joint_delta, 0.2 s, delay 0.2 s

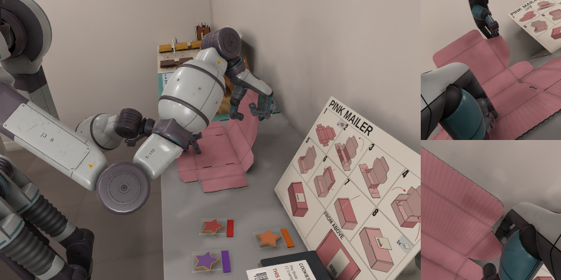R joints 62 18 -31 102 24 -106 35, 743 -94 157, -17 -1 -99, 99 -1 -17, 26, tips 24 26 133, 25 90 135, 8 55 93. L joints 10 16 -28 127 -24 -46 34, 576 36 15, 58 -10 -81, -80 11 -58, 0, tips 29 -54 100, 26 -61 154, 9 -54 93. Torso joints 512. Base. Camera 518 -1003 571, 10 89 -45, 99 -15 -9

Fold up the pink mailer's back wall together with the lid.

R476558504588621501406499i500498500m500500500 L503498499484499500500500t500500500i501509497m500500500 T499 B500500500
